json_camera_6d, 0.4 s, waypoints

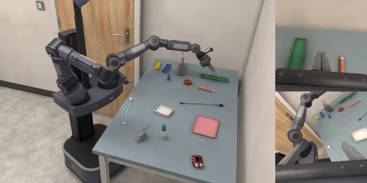R -86 -96 1478, 33 -5 94, 74 64 -22, 110. L 581 -161 1931, 66 73 16, -37 50 -78, 1. Base. Camera 1032, 1 -84 -54
{"right": {"position": [-0.086, -0.096, 1.478], "rotation": [0.590, -0.768, -0.250, 0.736, 0.639, -0.224], "gripper": 0.110}, "left": {"position": [0.581, -0.161, 1.931], "rotation": [0.651, -0.457, -0.606, -0.374, 0.502, -0.780], "gripper": 0.001}, "base": [0.000, 0.000, 0.000]}

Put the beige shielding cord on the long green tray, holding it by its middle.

{"right": {"position": [-0.086, -0.097, 1.478], "rotation": [0.589, -0.768, -0.250, 0.736, 0.638, -0.225], "gripper": 0.110}, "left": {"position": [0.581, -0.161, 1.931], "rotation": [0.651, -0.457, -0.606, -0.374, 0.502, -0.780], "gripper": 0.004}, "base": [-0.014, 0.072, 0.000]}
